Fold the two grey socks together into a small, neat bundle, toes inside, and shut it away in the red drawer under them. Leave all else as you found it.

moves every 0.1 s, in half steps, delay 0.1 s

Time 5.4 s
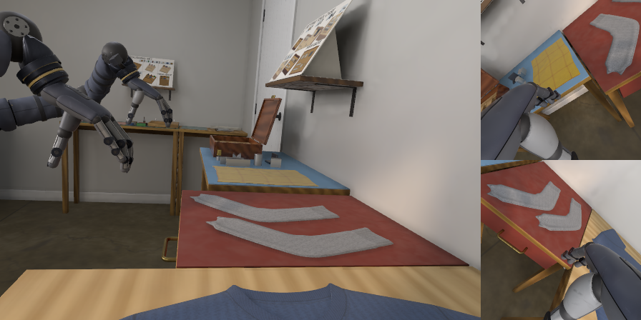C510 R440529386500600500597500522096t515488623i521606624m504606625r487607622l472604602e378528327 L432518498500600500403500478096t515512623i521394624m504394625r487393622l472396602e360504547

hold
R500496500 L500496500
R500484500e500484500 L500484500e500484500
R500468500e500466500 L500468500e500466500
R498454500e500458500 L498454500e500456500
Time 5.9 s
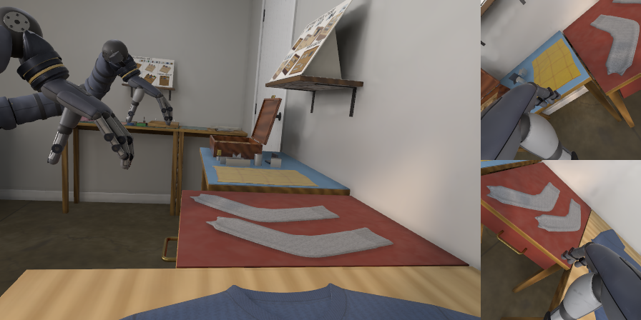C510 R440526386500600500597500523096t515488623i521606624m504606625r487607622l472604602e378527327 L432515498500600500403500478096t515512623i521394624m504394625r487393622l472396602e360502547

R498446500e504454502 L498446500e500454498
R500450500e504456502 L500450500e500454496
R500462500e500462500 L500462500e500462500
R500464502e500462500 L500464500e500464500
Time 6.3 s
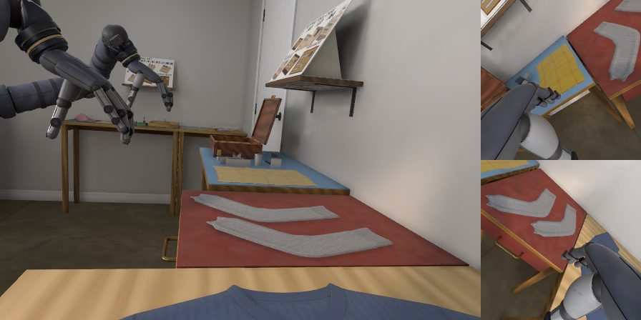C510 R440515385500600500597500523096t515488623i521606624m504606625r487607622l472604602e379517328 L432504498500600500403500478096t515512623i521394624m504394625r487393622l472396602e360492547

R500464502e500464500 L500464500e500464500
R500464500e500466500 L500464500e500464500
R500466500e498466498 L500466500e500464502
R500468500e496462496 L500468500e500464504
